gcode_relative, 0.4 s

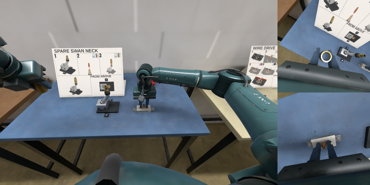R 474 -129 34, -1 -1 -100, 19 98 -1, 22. L 480 265 229, 54 5 -84, 9 -100 0, 26. Base. Head -13 41. Camera 112 -18 453, 74 -17 -65, -22 -98 0

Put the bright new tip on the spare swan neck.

T1 G91 G1 X0.3 Y-0.3 Z-0.3 A0.0 B0.0 C0.0 S0.0
T2 G91 G1 X0.0 Y0.0 Z0.0 A0.0 B0.0 C0.0 S0.0
